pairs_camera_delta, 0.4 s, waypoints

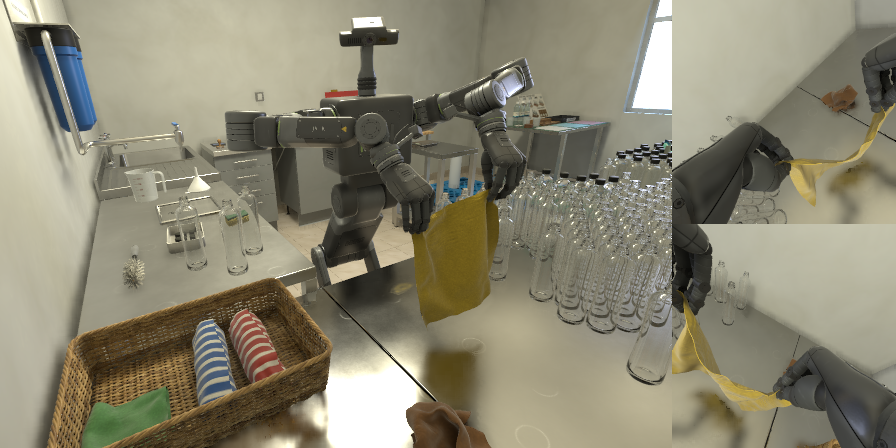R 184 1 768, 22 87 44, 49 30 -82, 0, tips 13 46 125, 22 49 125, 1 51 127, -13 47 122, -28 49 110. L 354 -68 818, -4 91 41, -29 -40 87, 0, tips 15 -49 121, 22 -55 126, 4 -54 124, -12 -49 122, -27 -51 109. Base. Camera 604, -4 -92 -38

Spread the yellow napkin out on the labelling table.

R: position x=+1 y=+16 z=+2 rotation rx=-4.4 ry=-8.2 rz=+5.8 thumb thumb_x=+7 thumb_y=+34 thumb_z=-17 index index_x=-3 index_y=-18 index_z=-8 middle middle_x=+4 middle_y=-12 middle_z=-6 ring ring_x=+0 ring_y=+0 ring_z=+0 little little_x=+0 little_y=+0 little_z=+0 | L: position x=+11 y=+49 z=+13 rotation rx=-1.8 ry=+9.4 rz=+0.0 grip=+1 thumb thumb_x=+3 thumb_y=-20 thumb_z=-11 index index_x=-3 index_y=+18 index_z=-8 middle middle_x=+0 middle_y=+6 middle_z=-2 little little_x=+0 little_y=+0 little_z=+0 | base forward=+0 left=+0 turn_left=+0.0
